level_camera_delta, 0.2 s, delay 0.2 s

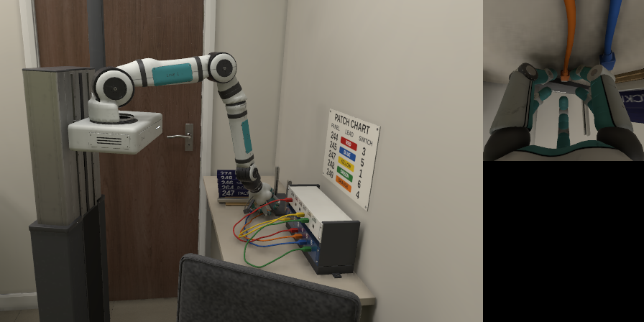R 146 620 1508, 41 75 51, -8 -53 84, 45, tips 0 -31 146, 29 -9 147, 18 25 147, -18 25 147, -29 -10 146. Base. Camera 651, 1 27 96, 100 -5 0

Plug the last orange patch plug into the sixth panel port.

R501499498506500495501t500499500i500500500m500500500r500500500l500500500 B500500500
